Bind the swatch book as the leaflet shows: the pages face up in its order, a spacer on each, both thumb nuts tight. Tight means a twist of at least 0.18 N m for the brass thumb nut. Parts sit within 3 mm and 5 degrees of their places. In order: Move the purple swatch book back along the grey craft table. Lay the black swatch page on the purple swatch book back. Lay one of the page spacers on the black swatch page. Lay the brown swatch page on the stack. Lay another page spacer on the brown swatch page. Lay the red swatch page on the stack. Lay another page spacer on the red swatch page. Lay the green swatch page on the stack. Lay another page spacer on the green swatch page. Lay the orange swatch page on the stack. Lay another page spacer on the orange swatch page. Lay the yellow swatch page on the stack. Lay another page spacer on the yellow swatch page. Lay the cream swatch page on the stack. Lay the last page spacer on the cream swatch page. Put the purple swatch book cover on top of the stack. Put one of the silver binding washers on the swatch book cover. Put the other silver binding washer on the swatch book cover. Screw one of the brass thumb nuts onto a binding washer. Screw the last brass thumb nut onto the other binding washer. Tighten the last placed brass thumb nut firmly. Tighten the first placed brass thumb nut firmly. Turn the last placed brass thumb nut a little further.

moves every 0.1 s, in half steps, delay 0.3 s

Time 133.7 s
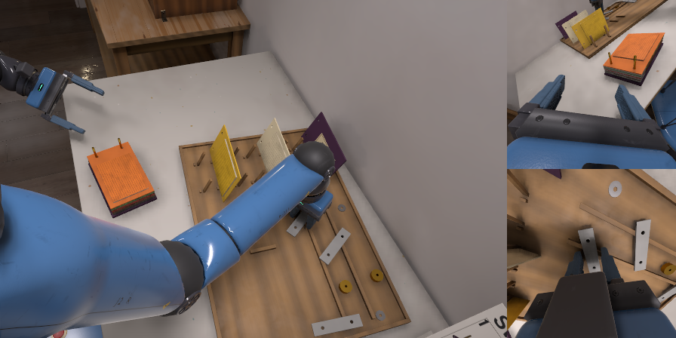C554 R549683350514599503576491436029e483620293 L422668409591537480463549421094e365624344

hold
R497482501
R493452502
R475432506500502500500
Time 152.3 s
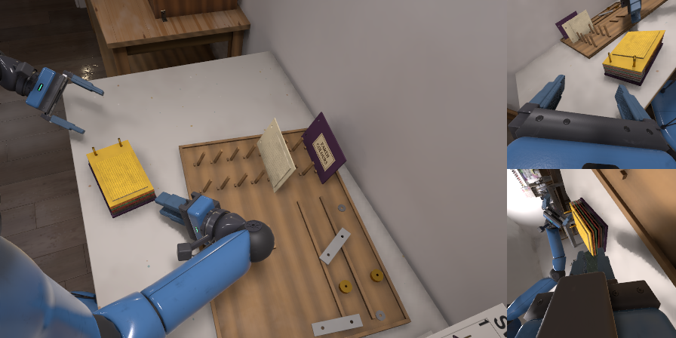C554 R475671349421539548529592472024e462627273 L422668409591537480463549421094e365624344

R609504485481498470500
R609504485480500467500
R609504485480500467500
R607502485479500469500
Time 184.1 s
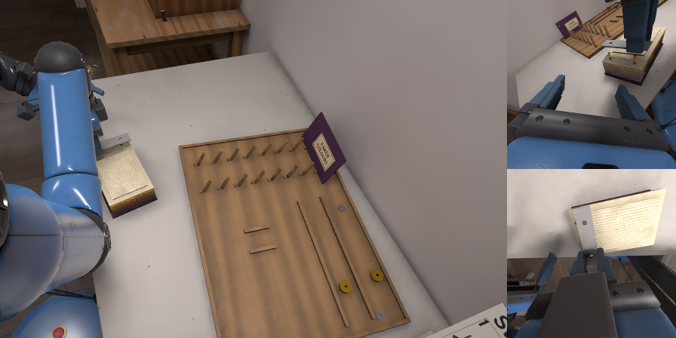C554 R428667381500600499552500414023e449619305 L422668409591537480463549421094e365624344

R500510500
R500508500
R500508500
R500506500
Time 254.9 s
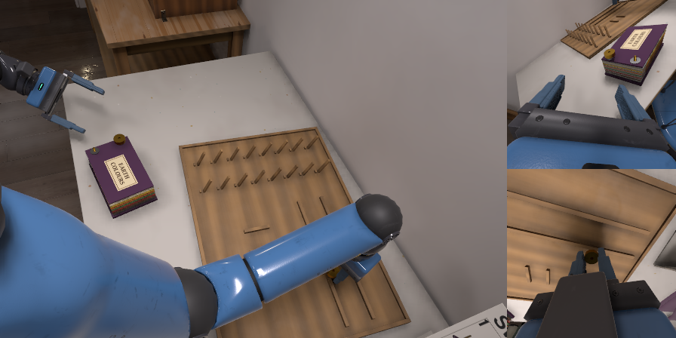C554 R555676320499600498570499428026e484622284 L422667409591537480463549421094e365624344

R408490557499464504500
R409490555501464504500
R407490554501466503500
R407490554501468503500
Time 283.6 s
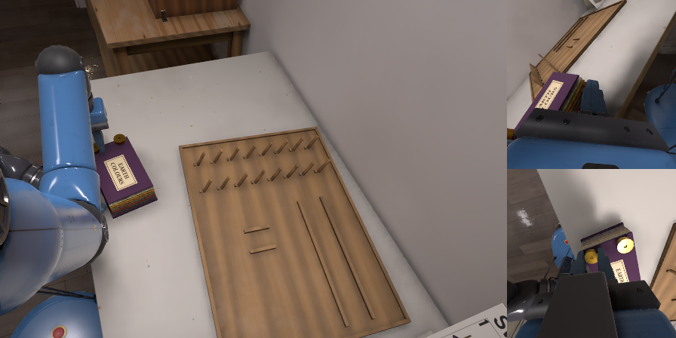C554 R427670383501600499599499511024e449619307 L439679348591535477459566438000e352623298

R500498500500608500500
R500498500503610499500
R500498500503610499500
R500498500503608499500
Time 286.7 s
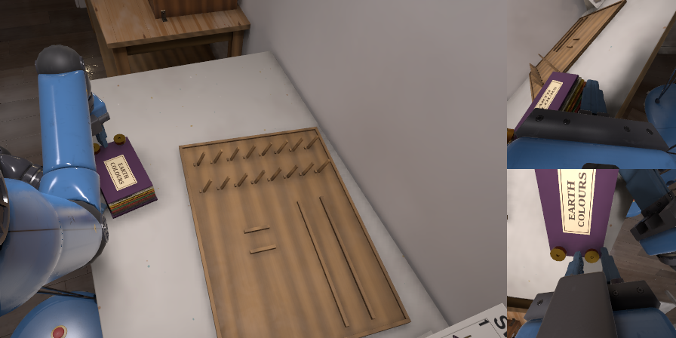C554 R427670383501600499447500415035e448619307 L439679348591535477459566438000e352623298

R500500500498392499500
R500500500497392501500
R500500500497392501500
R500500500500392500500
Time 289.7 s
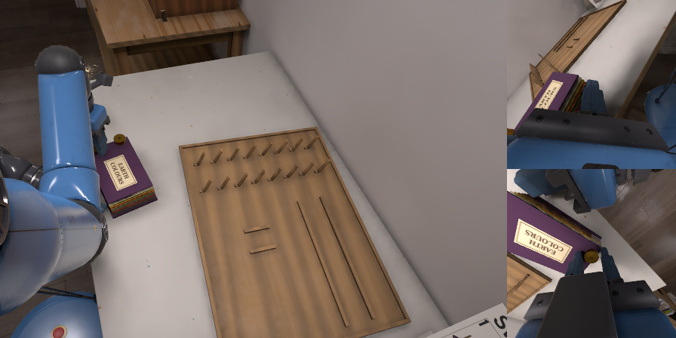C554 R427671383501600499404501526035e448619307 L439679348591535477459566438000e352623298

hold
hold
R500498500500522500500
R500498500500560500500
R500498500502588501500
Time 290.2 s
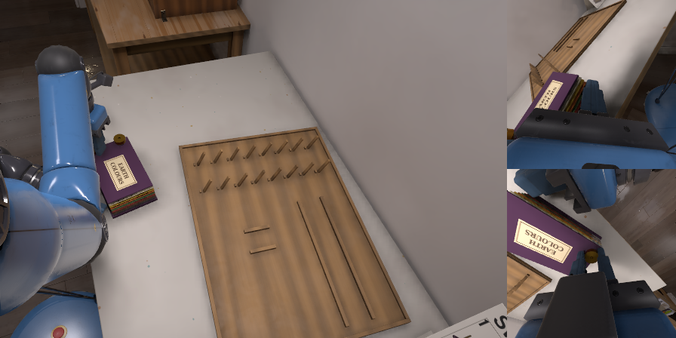C554 R427671383501600499404501526024e448619307 L439679348591535477459566438000e352623298

R498498499503600499500
R498498499503606499500
R498498499502608501500
R500498500502610501500
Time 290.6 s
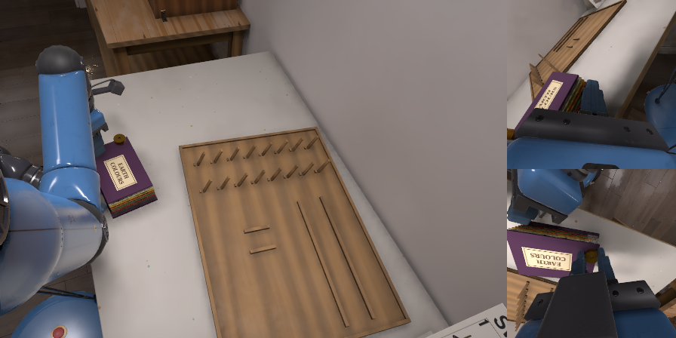C554 R427671383501600499435501576024e448619307 L439679348591535477459566438000e352623298

R500498500502610501500
R500498500502608501500
R500498500503608499500
R500498500503608499500
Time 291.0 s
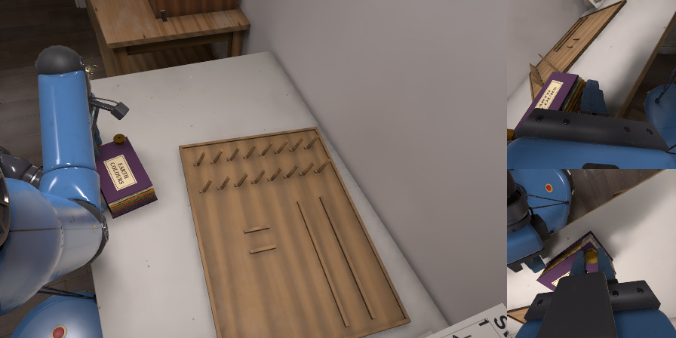C554 R427671383501600499513501599024e449619307 L439679348591535477459566438000e352623298

R500498500503610499500
R499498502503610499500
R499498502503608499500
R499498502503608499500
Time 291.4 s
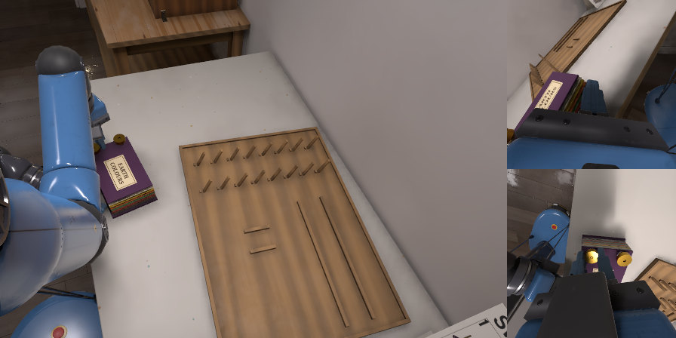C554 R427671383501600499582500557024e449619307 L439679348591535477459566438000e352623298

R500498500503608499500
R500498500503608499500
R500498500500610500500
R500498500500610500500
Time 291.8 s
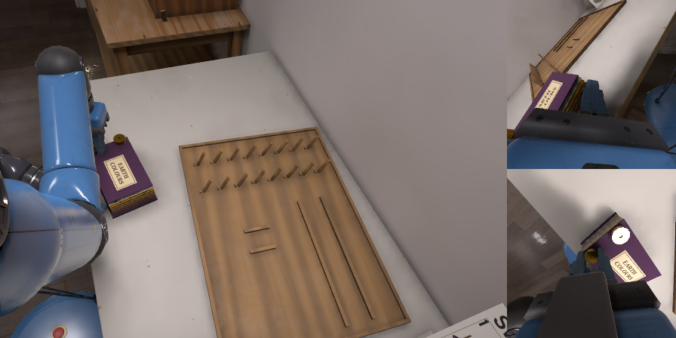C554 R427671383501600500597499478024e448619306 L439679348591535477459566438000e352623298

R500498500503608499500
R500498500503604499500
R500498500502600501500
R500498500500574500500
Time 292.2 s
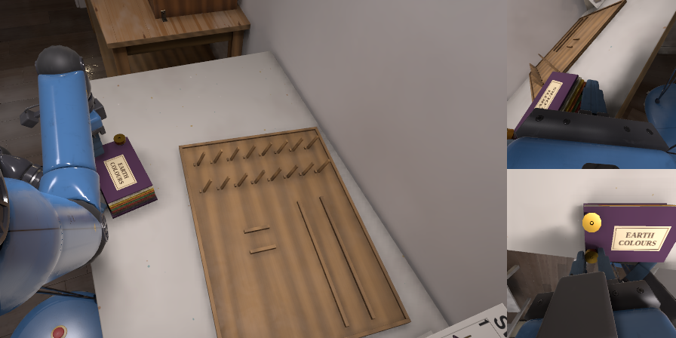C554 R427671383501600499549499413024e448619307 L439679348591535477459566438000e352623298

R500498500500534500500
hold
hold
R500498500500500500515
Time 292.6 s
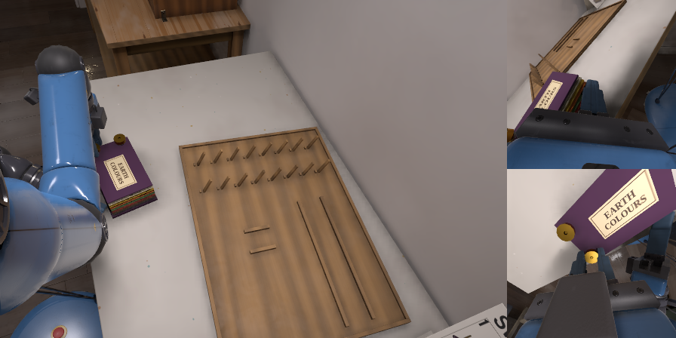C554 R427671383501600499498499400024e448619307 L439679348591535477459566438000e352623298

R501498498500500500511
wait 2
R500498500
hold
R502498501
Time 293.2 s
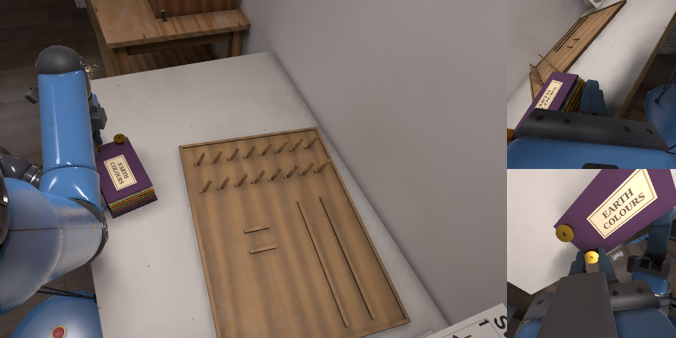C554 R427670383501600499498499400038e448619307 L439679348591535477459566438000e352623298

R509484505500492500500
R519470511502482501500
R532476518502472501500
R540492520500466500500
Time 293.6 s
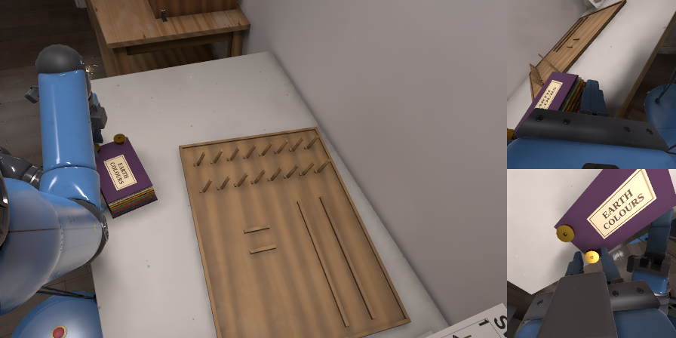C554 R428669383501600499501499400035e449618307 L439679348591535477459566438000e352623298

R543498524501464503500
R541502523501464503500
R529516514500474500500
R516526508500482500500
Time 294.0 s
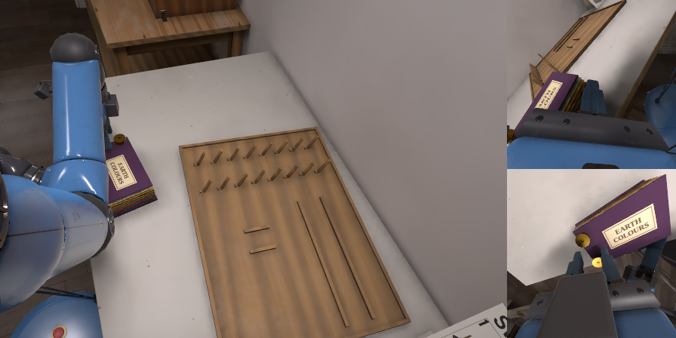C554 R435666387500600500521500402035e450618309 L439679348591535477459566438000e352623298

R505520504502462501500
R502506501503434499500
R501500498501412498500
R500498500501398498500
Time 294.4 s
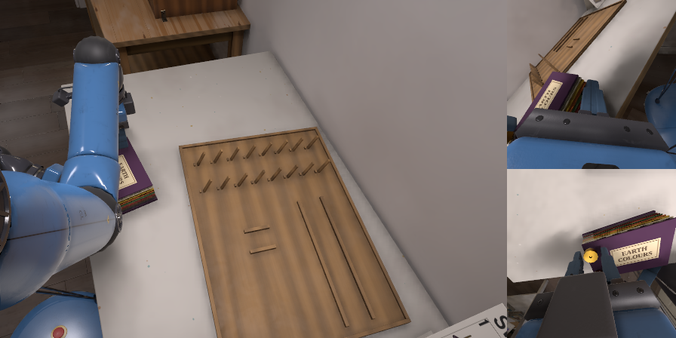C554 R440670390498600501547501412035e453617311 L439679348591535477459566438000e352623298

R500498500503394499500
R500500500500392500500
R500500500501392498500
R500498500503392499500
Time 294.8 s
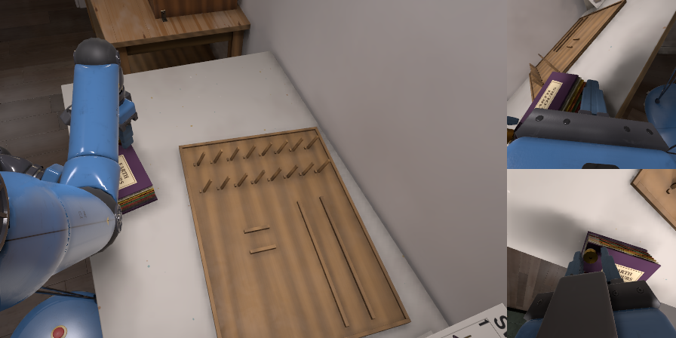C554 R441670390499600501594501467035e453617311 L439679348591535477459566438000e352623298

R499500497501392498500
R500500500501392498500
R500500500500392500500
R500500500500392500500
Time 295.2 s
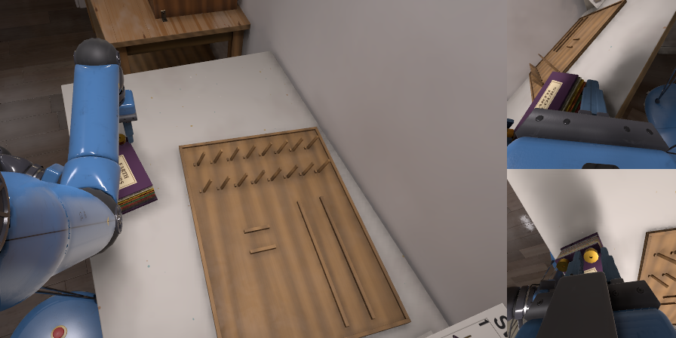C554 R441670390499600501588500548035e453617311 L439679348591535477459566438000e352623298

R500498500503392499500
R500498500503392499500
R500500500501392498500
R500500500501392498500
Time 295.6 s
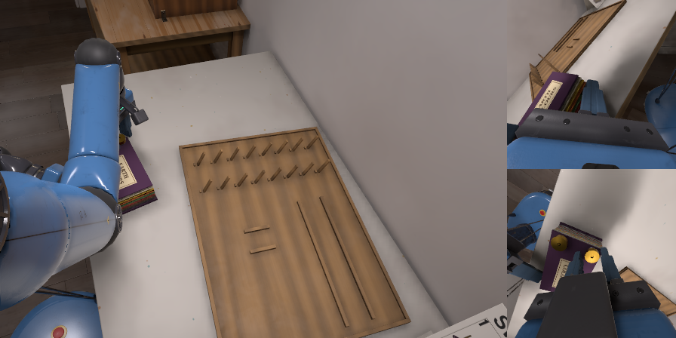C554 R440670390498600500533500594035e453617311 L439679348591535477459566438000e352623298

R500500500503392499500
R500500500502394501500
R500500500500406500500
R500498500501424498500
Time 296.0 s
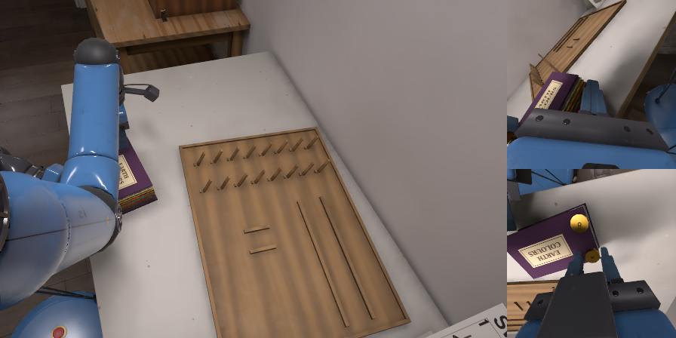C554 R441670390499600501444499583035e453617311 L439679348591535477459566438000e352623298

R501498498501456498500
R501500498500484500500
hold
hold
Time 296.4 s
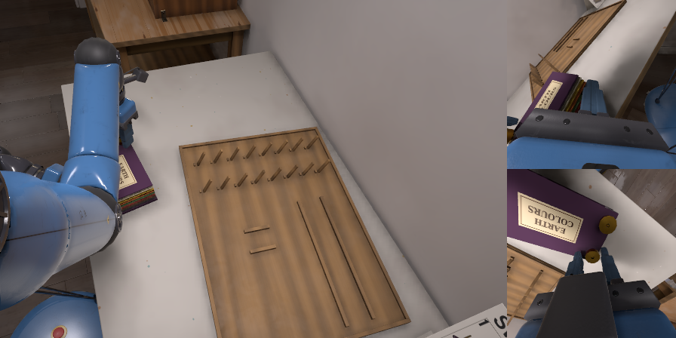C554 R441670390499600500408499540035e453617311 L439679348591535477459566438000e352623298

hold
R500500500500502500465
hold
hold
hold
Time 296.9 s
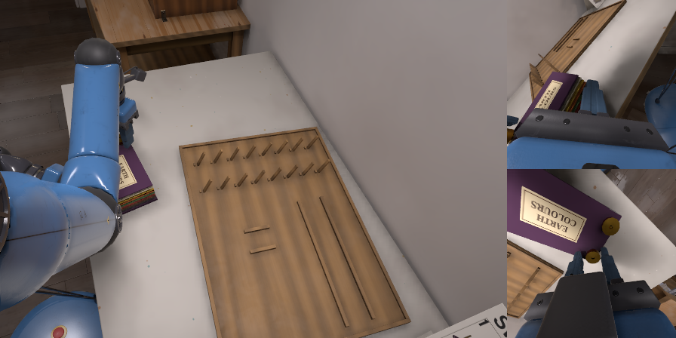C554 R441670390499600500408499539035e453617311 L439679348591535477459566438000e352623298

R500498500
hold
R500498500500520500500
R500498500500554500500
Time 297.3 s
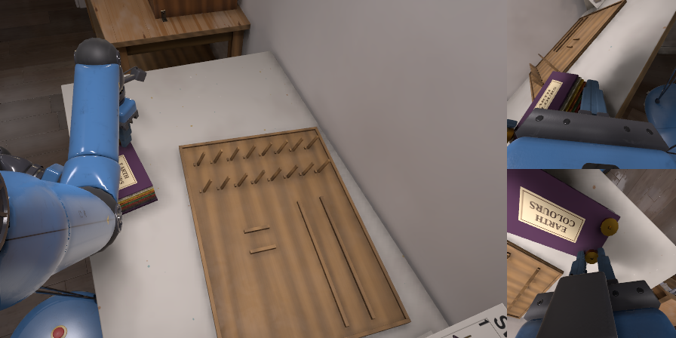C554 R441670390499600500408499539024e453617311 L439679348591535477459566438000e352623298

R500498500500582500500
R500498500499600502500
R501498498499606502500
R501498498499608502500
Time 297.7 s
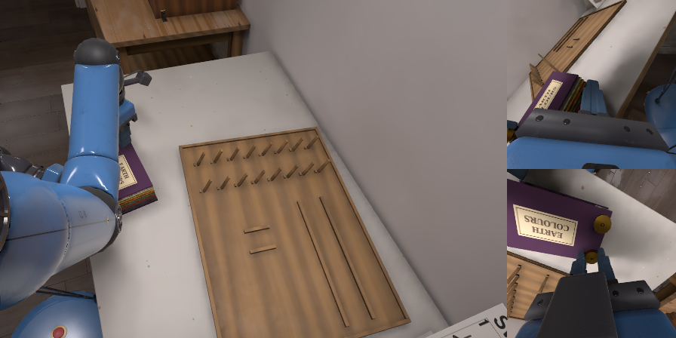C554 R440670390499600501429499570024e453617311 L439679348591535477459566438000e352623298

R501498498497608501500
R499498497497608501500
R499498497499608502500
R499498497499608502500
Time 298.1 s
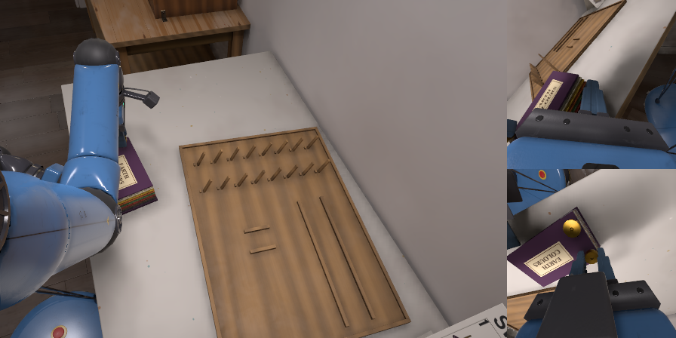C554 R441670391499600501503499600024e453617311 L439679348591535477459566438000e352623298

R501498498497608503500
R501498498497608503500
R499498497499608502500
R499498497499608502500
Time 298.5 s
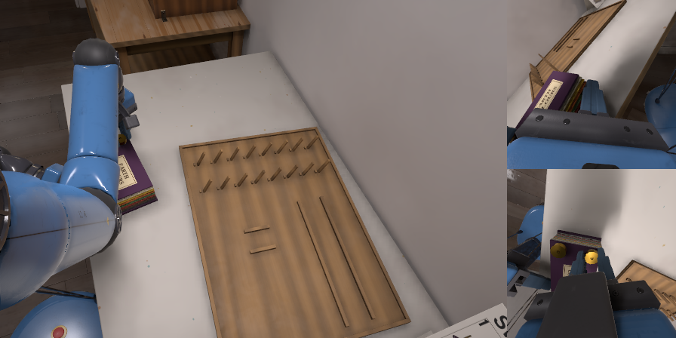C554 R441670391499600501576500565024e453617311 L439679348591535477459566438000e352623298

R499498497499608502500
R499498497499608504500
R499498497499608504500
R501498498499608504500
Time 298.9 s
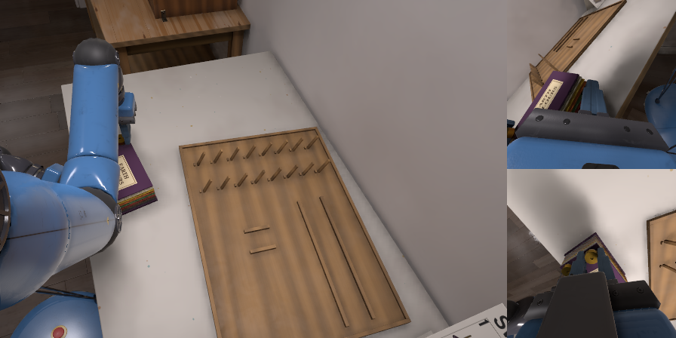C554 R441670391500600501599500487024e453617311 L439679348591535477459566438000e352623298

R501498498499608502500
R500498500499608502500
R498498499499608502500
R498498499499610502500
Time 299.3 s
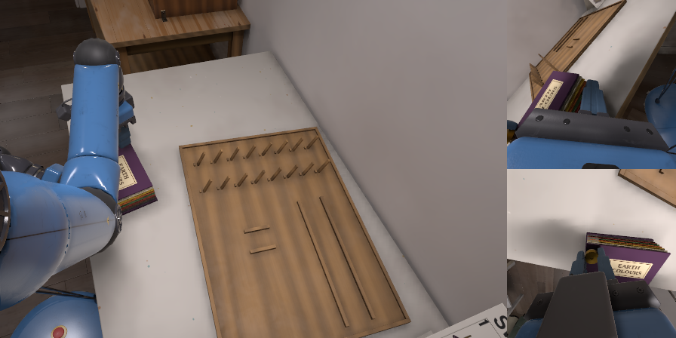C554 R441670390499600501557501418024e453617311 L439679348591535477459566438000e352623298

R498498499499608502500
R498498499499608504500
R500498500499604504500
R499498502499594502500
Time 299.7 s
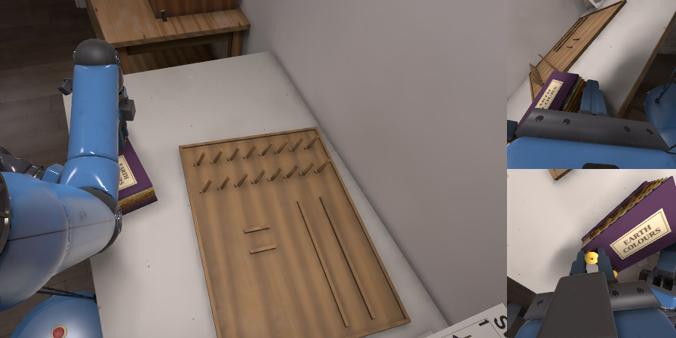C554 R441670390500600501477501403024e453617311 L439679348591535477459566438000e352623298

R499498502498568499500
R499498502499532502500
hold
R499498502500500500500
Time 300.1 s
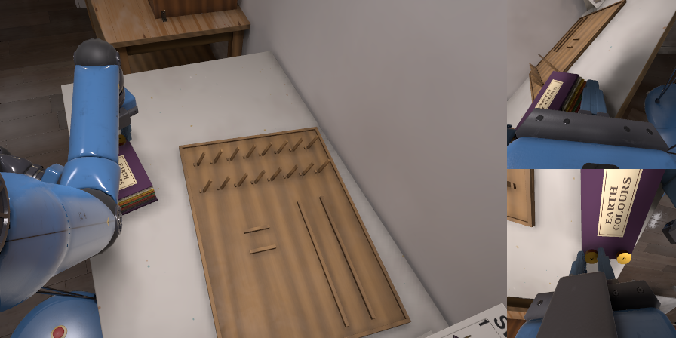C554 R441670390499600501421500439024e453617311 L439679348591535477459566438000e352623298

hold
hold
R499498502500498500515
R499498502500498500511
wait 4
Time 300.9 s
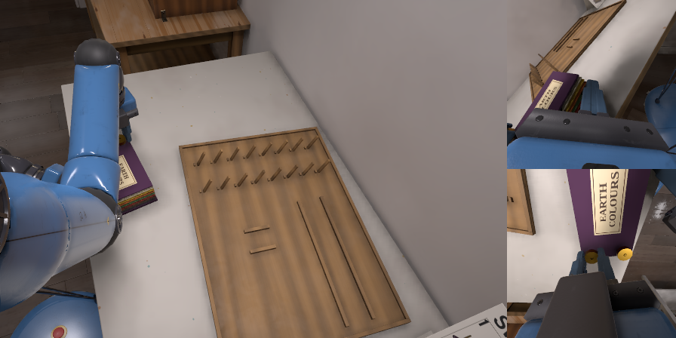C554 R441670390499600501419499441024e453617311 L439679348591535477459566438000e352623298

R501500498500486500500
R501500498500460500500
R501500498500432500500
R500500500501408498500
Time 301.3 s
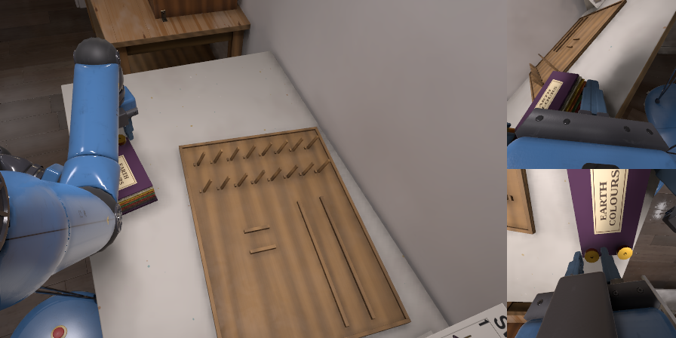C554 R440670390499600501420499440035e453617311 L439679348591535477459566438000e352623298

R500500500503396499500
R500500500502392501500
R500500500501392498500
R500500500501392498500
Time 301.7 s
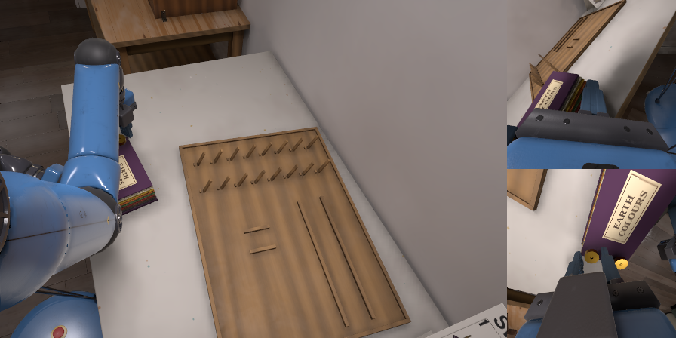C554 R440670390499600501466500406035e453617311 L439679348591535477459566438000e352623298

R500500500501392498500
R500498500501392498500
R500498500500392500500
R500500500500392500500
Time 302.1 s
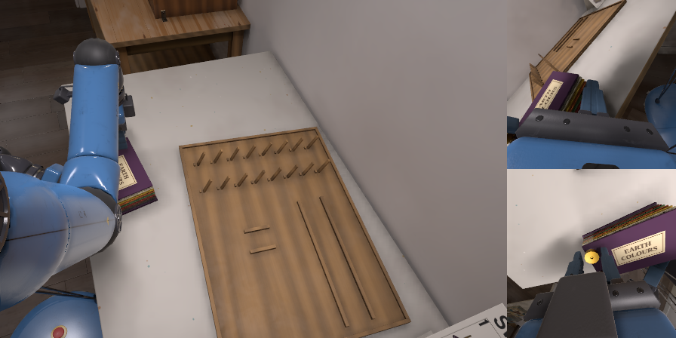C554 R440670390499600501547501412035e453617311 L439679348591535477459566438000e352623298

R500500500503392499500
R501500498503392499500
R501500498501392498500
R500500500501392498500
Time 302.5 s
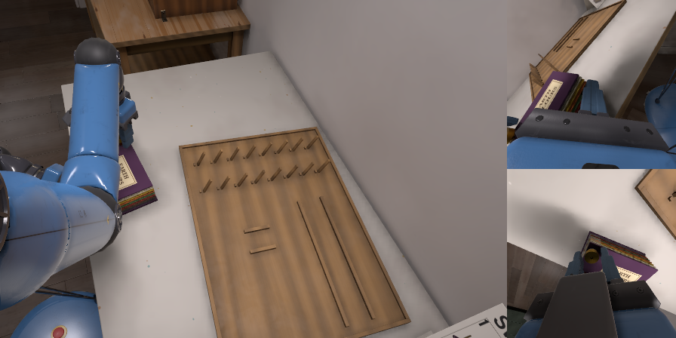C554 R440670390499600501597501475035e453617311 L439679348591535477459566438000e352623298

R500500500500392500500
R500500500500392500500
R500498500503392499500
R500498500503392499500
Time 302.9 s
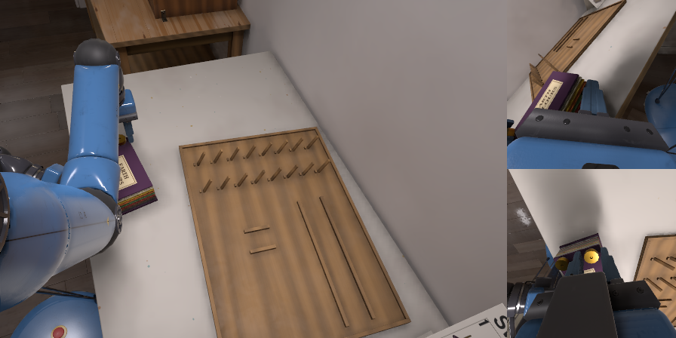C554 R441670390499600501583500555035e453617311 L439679348591535477459566438000e352623298

R500500500501392498500
R500500500501392498500
R500500500503392499500
R500500500503392499500
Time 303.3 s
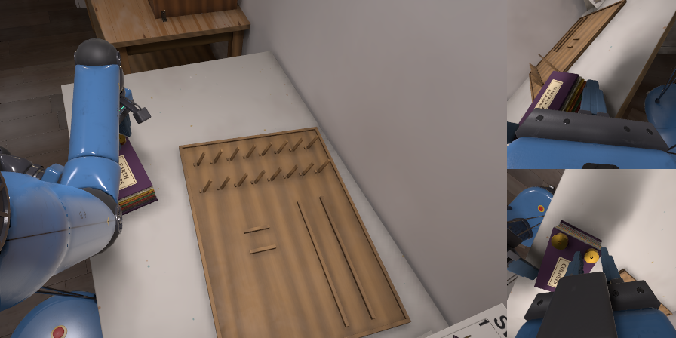C554 R441670390499600501515499599035e453617311 L439679348591535477459566438000e352623298

R500500500501392498500
R500498500500392500500
R500498500500402500500
R500500500503420499500
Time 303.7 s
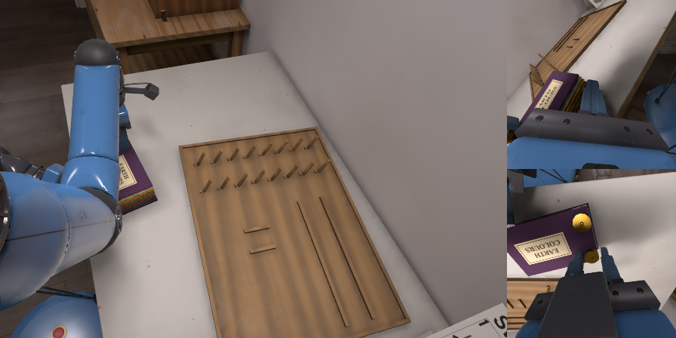C554 R441670390499600501445498584035e453617311 L439679348591535477459566438000e352623298

R498500499503446499500
R501500498500476500500
hold
hold
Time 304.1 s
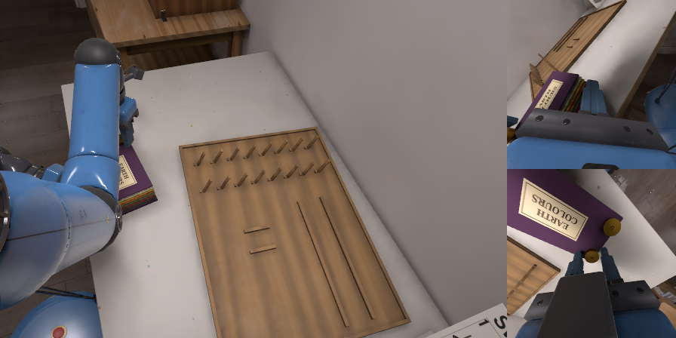C554 R440670390499600501402499521035e453617311 L439679348591535477459566438000e352623298

hold
R500498500500502500465
hold
R498500499500500500500
hold
